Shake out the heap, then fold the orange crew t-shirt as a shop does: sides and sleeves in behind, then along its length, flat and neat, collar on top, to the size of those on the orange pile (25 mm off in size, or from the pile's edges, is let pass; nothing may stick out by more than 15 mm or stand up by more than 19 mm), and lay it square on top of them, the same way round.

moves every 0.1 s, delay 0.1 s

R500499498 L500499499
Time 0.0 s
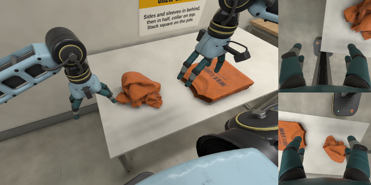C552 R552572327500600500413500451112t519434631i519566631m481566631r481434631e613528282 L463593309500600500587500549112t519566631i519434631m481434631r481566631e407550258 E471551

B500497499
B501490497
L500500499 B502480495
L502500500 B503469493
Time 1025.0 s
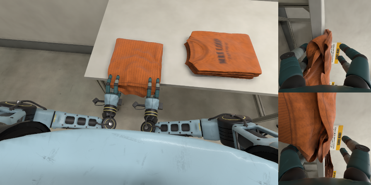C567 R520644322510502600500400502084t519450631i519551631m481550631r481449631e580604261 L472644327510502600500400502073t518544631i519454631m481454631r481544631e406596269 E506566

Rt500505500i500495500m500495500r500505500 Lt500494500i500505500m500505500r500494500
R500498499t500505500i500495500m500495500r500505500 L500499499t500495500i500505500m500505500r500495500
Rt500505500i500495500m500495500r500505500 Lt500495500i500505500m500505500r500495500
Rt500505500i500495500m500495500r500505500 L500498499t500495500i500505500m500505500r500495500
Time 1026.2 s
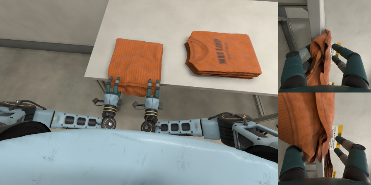C567 R520644322510502600500400502049t519468631i519534631m481534631r481466631e580604262 L472643327510502600500400502038t518525631i519471631m481470631r481527631e406596269 E506566

R501498499t500505500i500495500m500495500r500505500 L500498499t500495500i500505500m500505500r500495500
Rt500505500i500495500m500495500r500505500 Lt500495500i500505500m500505500r500495500
Rt500505500i500495500m500495500r500505500 Lt500495500i500505500m500505500r500495500
R500499499t500505500i500495500m500495500r500505500 L500499500t500495500i500505500m500505500r500495500
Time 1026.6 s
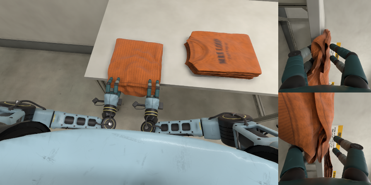C567 R520643322510502600500400502038t519474631i519529631m481529631r481471631e581604262 L472643327510502600500400502026t518519631i519476631m481476631r481521631e406596269 E506566

R500498499t500505500i500495500m500495500r500505500 Lt500495500i500505500m500505500r500495500
Rt500505500i500495500m500495500r500505500 Lt500495500i500505500m500505500r500495500
Rt500505500i500494500m500495500r500505500 L500499499t500495500i500505500m500505500r500495500
Rt500505500i500495500m500495500r500505500 Lt500495500i500505500m500505500r500495500
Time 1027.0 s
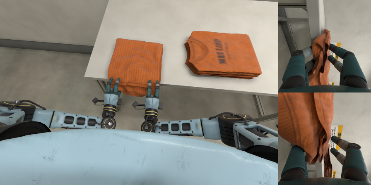C567 R520643322510502600500400502026t519481631i519523631m481523631r481477631e581604262 L472643327510502600500400502015t518513631i519482631m481481631r481516631e406596269 E506566

Rt500505500i500494500m500495500r500505500 Lt500495500i500505500m500505500r500495500
Rt500505500i500494500m500495500r500505500 Lt500495500i500505500m500505500r500495500
Rt500505500i500494500m500495500r500505500 Lt500495500i500506500m500505500r500495500
Rt500506500i500494500m500495500r500505500 Lt500494500i500506500m500505500r500495500
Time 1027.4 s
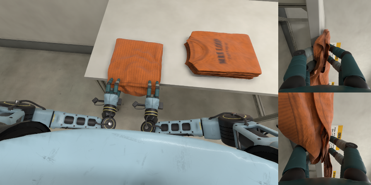C567 R520643322510502600500400502014t519487631i519517631m481517631r481482631e581604262 L471643327510502600500400502006t518508632i519485632m481487631r481510631e406596269 E506566

Rt500506500i500494500m500495500r500505500 Lt500493499i500507499m500506500r500495500
Rt500506500i500494500m500495500r500505500 Lt500497499i500504499m500506500r500494500
Rt500506500i500494500m500495500r500505500 Lm500507499r500493499
Rt500507499i500492499m500495500r500505500 Li500504498m500509498r500492498
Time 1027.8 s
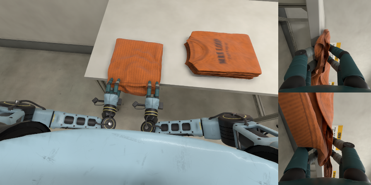C567 R520643322510502600500400502005t519492632i519513632m481512631r481488631e581604262 L471643327510502600500400502005t518507633i519486633m481489633r481508633e406596269 E506566

Rt500504499i500491499m500494500r500506500 Lt500492497i500511496m500510496r500491496
Rt500502499i500495498m500494500r500506500 Lt500484492i500522489m500522488r500479488
Rm500493499r500507499 Lt500477487i500532482m500532480r500469480
Rt500503498m500492499r500508499 Lt500476485i500535479m500534477r500467477
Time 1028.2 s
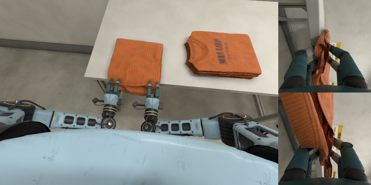C567 R520643322510502600500400502005t519492633i519513633m481509633r481490633e581604262 L471643327510502600500400502003t518506632i519487632m481490633r481507632e406596269 E506566

Rm500493498r500509498
Rt500511495i500483493m500485493r500515493
Rt500519490i500472485m500474484r500526484
Rt500525486i500464477m500466476r500535476
Rr500534476
Ri500465478r500534477
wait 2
R501497500498500500500 L501497500498500500500
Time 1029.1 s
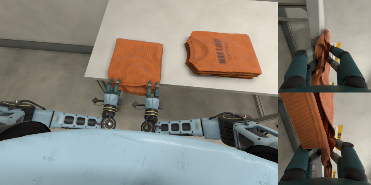C567 R520643322510502600500400502002t519493632i519512632m481508633r481492633e581604262 L471643327510502600500400502002t518506632i519487632m481490632r481507632e406596269 E506566

R501494500495500501500 L501494500495500500500
R501490501491500501500 L501489501491500501500
R500486502488500502500 L501485502488500501500
R500483503486500502500 L500482503486500501500
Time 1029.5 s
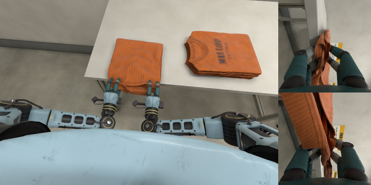C567 R520641323510509599501400509003t519493632i519512632m481508632r481492633e583603262 L472641327509508599501400508002t518506632i519487632m481490633r481507632e404594270 E506566

R501481504486500502500 L501480504485500501500
R501480505485500501500 L501479504485500502500t500477486
R501479505485500501500e511490509 L501478505485500502500
R501478506485500501500e510489510 L501478505485500502500
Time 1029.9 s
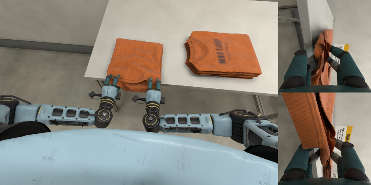C567 R520635324509525596503403525003t519493632i519512632m481508632r481491633e587600264 L472635329509525596502403525002t518506632i519487632m481490633r481507632e399589270 E506566

R501477506486500502500e508489510 L501477506485500501500
R501476506486500502500 L502476506486500501500
R501475507485500502500 L502476506485500501500
R501475507485500501500m500467478 L502475507485500501500r500468478
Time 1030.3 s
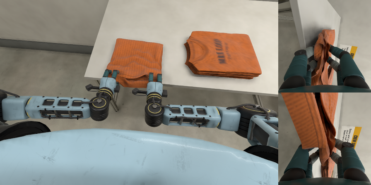C567 R520628326509541591504409541003t519492632i519511632m481508632r481491633e591597267 L472628331508542591504409541002t519505632i519487632m481489633r481507632e395583272 E506566

R501475507485500501500 L501474508485501502500
R501474508485500501500 L501474508485501502500
R501473508485500502500 L501473508485500502500
R501471510485500502500e496488517 L502471509485500501500
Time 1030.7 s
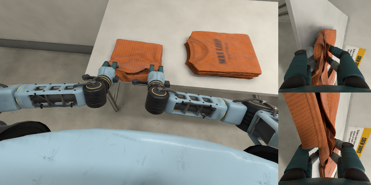C567 R521621329508557582505418557002t519492632i519511632m481508632r481491633e591594270 L472620334508557582506418557002t519505631i519487632m481489633r481507632e393578276 E506566

R501470510485500502500 L502470510485500501500
R502468512485500502500 L502468512485500501500
R502467512485500501500 L502467512484500502500
R502467513485500501500 L502466513484500502500
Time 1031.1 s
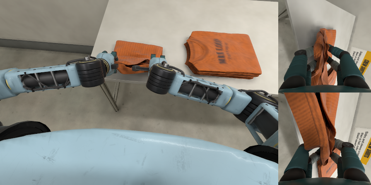C567 R521611332507570571507429570002t519492632i519511632m481507632r481491633e590590275 L472611337507570571506429570002t519505631i519486632m481489633r481506632e394573281 E506566

R501466513485500502500 L502466513484500502500
R502466513485501502500 L502466513485500501500
R502466513484501502500e485481522 L502467512485500501500
R502467512484500501500e487475524 L502467511485500501500e516483521
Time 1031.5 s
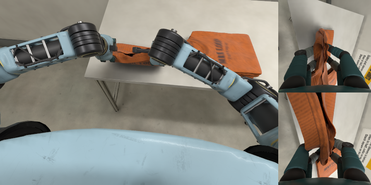C567 R521600337506582557508442581002t519492632i519511632m481507632r481491633e585586281 L473600341505582557508442581002t519504631i519486633m481489633r481506631e397568287 E506566

R501468512485500501500e490469524 L502468511485500502500
R502469511485500502500e493465523 L502468511485500502500
R502469511485500502500e493463521 L503469511484500502500
R502468510485500502500e493462519 L502469510484500501500
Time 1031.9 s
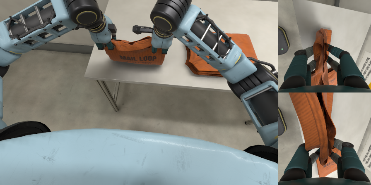C567 R522590341505591542509458590002t519492632i519511632m481507632r481491633e582577289 L473590345504591542509458590002t519504631i519486633m481489633r481506631e402562294 E506566

R502468510485500502500e492461517 L502469510485500501500i500536478e521479519
R502469510485500502500e492461515 L502469509485500501500e519474518
R502470510485500502500r500535476e491462513 L502470509486500502500e519470516
R501474508487500502500e490467510 L502474508488500502500e517473514
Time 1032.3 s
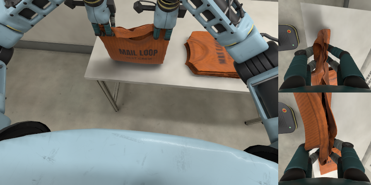C567 R522581344503597525509475596002t519492632i519510632m481507631r481490633e579564295 L474580348503597525509475596002t519504631i519486633m481489633r481506631e409556300 E506566

R501479505490500501500e491475507 L501479506490500501500e514478509
R501487502e494485504 L501487503e509486505
R501493500498500501500 Lt500479488
hold
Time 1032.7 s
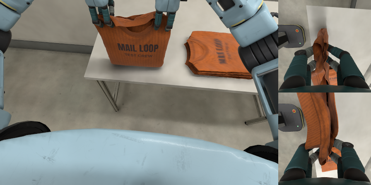C567 R522574346502599514510486598002t519492632i519510632m481506631r481490633e576555297 L474574350501599514509486599002t519504630i519486633m481489633r481506631e413548304 E506566

hold
hold
hold
hold
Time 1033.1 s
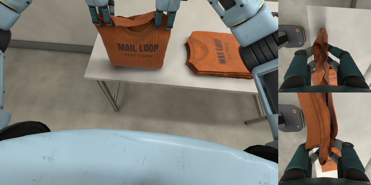C567 R522574346501599514510485598002t519492632i519510632m481506631r481490633e576555298 L474574351502599514509486599002t519504631i519486633m481489633r481506631e413548304 E506566

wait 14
R501495498e500495500 L501495499e502496502
R501487498e499487500 L501487499e502488501
R501478499e499477500 L501478498e502479501
R501470498e499470501 L500470498e502471501
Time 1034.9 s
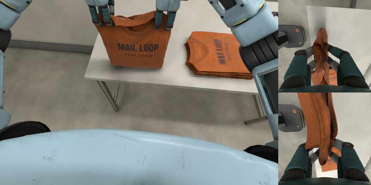C567 R522574346501599515510485598002t519492632i519510632m481506631r481490633e577554297 L474574351502599514509486599002t519504631i519486633m481489633r481506631e413548304 E506566

R501465498e498467501 L500465498e503469501
R501465498e498468501 L500465499e503469502
R500466499e497468501 L501466499e503469501
R500471499e498470500 L501470499e502471501
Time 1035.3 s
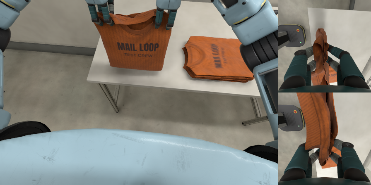C567 R522573346501599515510485598002t519492632i519510632m481506631r481490633e576554298 L474573351502599515509485599002t519504631i519486633m481489633r481506631e414547304 E506566

R500478499e500474500 L500477498e500474500
R501487498 L500487498
hold
hold
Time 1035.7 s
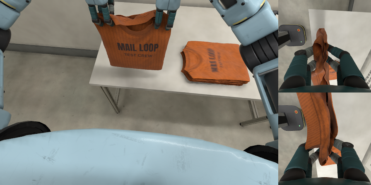C567 R522574346501599515510485598002t519492632i519510632m481506631r481490633e577554298 L474574351502599514509485599002t519504631i519486633m481489633r481506631e413547304 E506566

hold
hold
hold
hold
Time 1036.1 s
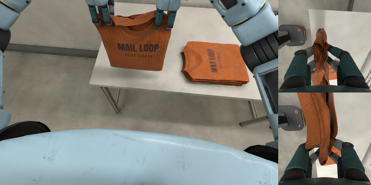C567 R522574346501599515510485598002t519492632i519510632m481506631r481490633e577554297 L474574351502599514509486599002t519504631i519486633m481489633r481506631e413547304 E506566

hold
R504499497499498500500 L504499494499498500500
R508499496499496499500e508496498 L507499489499496500500e502495502
R512499494499494499500e513494497 L511499484499494500500e501491502
R514499493499493499500e516493496 L513498481499493500500e500485499
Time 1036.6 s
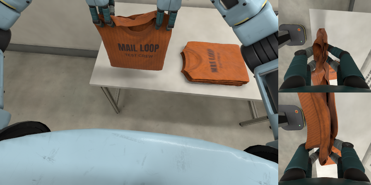C567 R523574345501599514508486599002t519492632i519510632m481506631r481490633e578554297 L475574349501599514507486599002t519504631i519486633m481489633r481506631e414547304 E506566

R515500492499492500500e517494496 L515498479499492500500e501485501
R516500493498491500500e518494495 L516499477498491499500e502485501
R517499493498490500500e519492494 L517499476498491499500e504485501
R518499492498490499500e520490493 L518499475498490499500e506488502
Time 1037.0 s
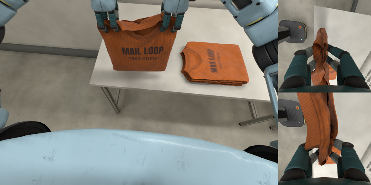C567 R528574344501599513499487599002t519492632i519510632m481506631r481490633e584552296 L479574343500599513499487599002t519504631i519486633m481489633r481506631e413543304 E506566

R518499491498489499500e521488492 L520499473498490499500e509487503
R519499491498489499500e522486491 L521499472498489499500e509487503
R519499490498488499500e522486490 L522500471498488499500e511490504
R520499490498488500500e521486489 L523499470498488499500e514492505
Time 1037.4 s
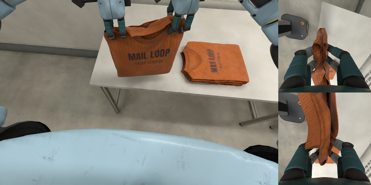C567 R533574341500599512487488598002t520492632i519510632m481506631r481490633e591549293 L485574335500599512487489599002t518504631i519486633m481489633r481506631e415538304 E506566

R519500490498488500500e521486488 L523500469498488499500e511496505
R519500490498488499500e520486489 L524499469498488499500e517497506
R519499489498487499500e518486488 L525500469497487499500
R519499489497487499500e518491487 L526500468497487499500
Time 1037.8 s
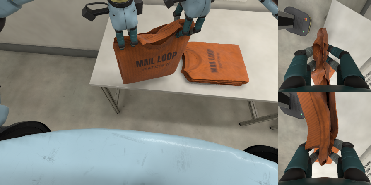C567 R540575339499599510473490596002t520492632i519510632m481506631r481490633e598544289 L493574325499600510473490596002t518504631i519486633m481489633r481506631e420536306 E506566

R519499489497487499500 L527499468497487499500
R519499489498487499500 L527499468498487499500
R518499489498487499500 L527499468498487499500
R517499489498487499500e513498489 L527500469498487499500
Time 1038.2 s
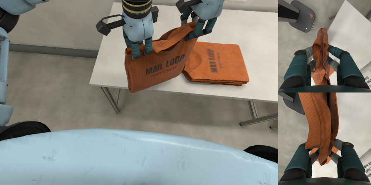C567 R546574335499600507459493591002t520492632i519510632m481506631r481490633e604541285 L502574315498600507459493591002t518504631i519486633m481489633r481506631e428535309 E506566

R517500488498487499500e513493488 L527500469498487499500
R516499488498487499500e512492488 L527500470498487499500
R515500488498487499500 L527500470498487498500
R514499488498487499500 L527500471498488498500
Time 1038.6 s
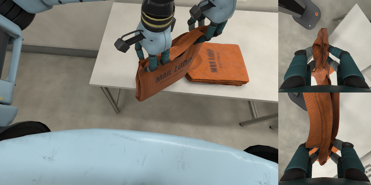C567 R552574332499600506446495584002t520492632i519510632m481506631r481490633e609540281 L511574305498600505446495584002t518504631i519486633m481489633r481506631e437533310 E506566

R514499488498488499500 L526499472498488498500e529493499
R513499488498488499500 L525499473498488499500
R512500489498489499500 L524500475498489499500
R511500489498489499500 L523500476498489499500
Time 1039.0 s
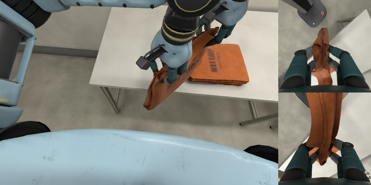C567 R557574328499600504435497576002t520492632i519510632m481506631r481490633e612540277 L520574296499600503435497576002t518504631i519486633m481489633r481506631e447531310 E506566

R510500489498490499500 L522500477498490499500
R509499490498490499500 L521500478499490499500
R508499490498491499500 L520500480499491499500
R508499491499491499500 L518500482499492498500
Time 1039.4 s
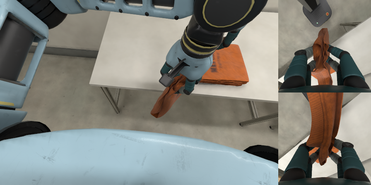C567 R561575325499600501426499567002t520492632i519510632m481506631r481490633e615541274 L528575289499600501426498567002t518504631i519486633m481489633r481506631e456530309 E506566

R507499491499492499500 L517499483499493498500
R505499492499493499500 L514499485499493499500
R503499494 L509499490
hold
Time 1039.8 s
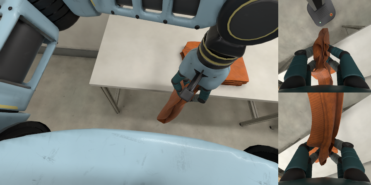C567 R563575322500600500420500560002t520492632i519510632m481506631r481490633e616541272 L534575284500600500420500561002t518504631i519486633m481489633r481506631e462530307 E506566

hold
L499500499500500499500
hold
hold
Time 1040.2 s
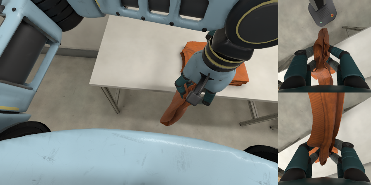C567 R564575322500600500419500559002t520492632i519510632m481506631r481490633e617541271 L536575283500600499419500559002t518504631i519486633m481489633r481506631e464530307 E506566

hold
L498499498
R498499499 L497499498
R497498499
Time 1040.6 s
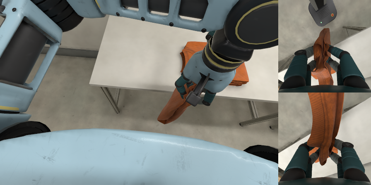C567 R564575322500600500419500559002t520492632i519510632m481506631r481490633e617541271 L536575283500600499419500559002t518504631i519486633m481489633r481506631e464530307 E506566

hold
L498499499
hold
hold
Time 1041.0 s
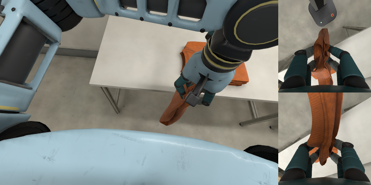C567 R564575322500600500419501559002t520492632i519510632m481506631r481490633e617541272 L535575282500600499419500559002t518504631i519486633m481489633r481506631e464530307 E506566

hold
hold
hold
hold
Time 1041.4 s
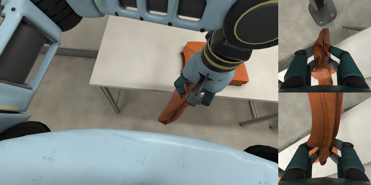C567 R564575322500600500419500559002t520492632i519510632m481506631r481490633e617541272 L535575282500600499419500559002t518504631i519486633m481489633r481506631e463530307 E506566

hold
B500497502
B501492504
B502486506
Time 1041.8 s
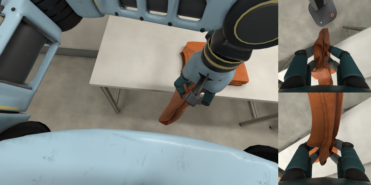C567 R564574322501600500419501559002t520492632i519510632m481506631r481490633e617541271 L536575282500600499419501559002t518504631i519486633m481489633r481506631e464530307 E506566

B503481508
B504476511
R501500499 B504471514
B505466516
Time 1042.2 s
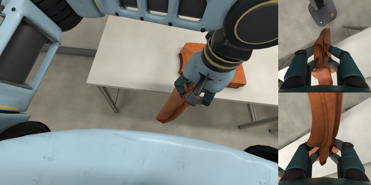C567 R564575322501600500419501559002t520492632i519510632m481506631r481490633e616541271 L536575283500600499419500559002t518504631i519486633m481489633r481506631e463530307 E506566

B506461518
B507457520
B507454522
B508450523
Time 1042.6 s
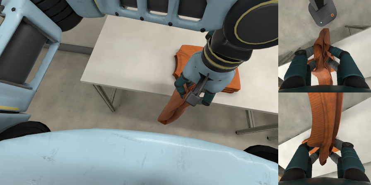C567 R564575322501600500419501559002t520492632i519510632m481506631r481490633e615541271 L536575283500600499419500559002t518504631i519486633m481489633r481506631e462530307 E506566

B508447525
B509444527
B509441528
B510438528
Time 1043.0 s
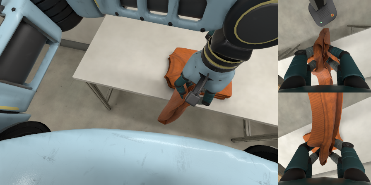C567 R564575322501600500419501559002t520492632i519510632m481506631r481490633e614541271 L536575283500600499419500559002t518504631i519486633m481489633r481506631e462530307 E506566

B510437529
B511436530
B511435531
B511435531
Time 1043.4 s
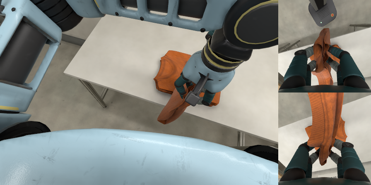C567 R564575322500600500419500559002t520492632i519510632m481506631r481490633e614541270 L535575283500600499419500559002t518504631i519486633m481489633r481506631e461530307 E506566

B510435531
B510435530
B511435530
B511437530
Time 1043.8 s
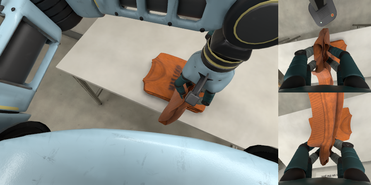C567 R564575322500600500419501559002t520492632i519510632m481506631r481490633e614541271 L535575283500600499419500559002t518504631i519486633m481489633r481506631e461530307 E506566

B510439529
B509441527
B509443526
B509446525
